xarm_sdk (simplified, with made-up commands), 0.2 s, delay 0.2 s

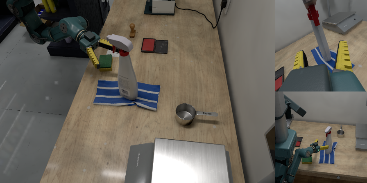R 363 -211 179, 83 -49 -27, -51 -86 0, 92. Base. Camera 580 -823 747, -11 62 -78, 99 13 -4
arm.set_servo_cartesian([363.2, -211.4, 178.8, -179.5, -74.2, -31.1])
arm.set_gripper_position(848)
base.move(0.0, 0.0, 0.0)

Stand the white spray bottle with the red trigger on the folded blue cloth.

arm.set_servo_cartesian([332.0, -193.4, 188.9, -179.5, -74.1, -31.1])
base.move(0.0, 0.2, 0.0)
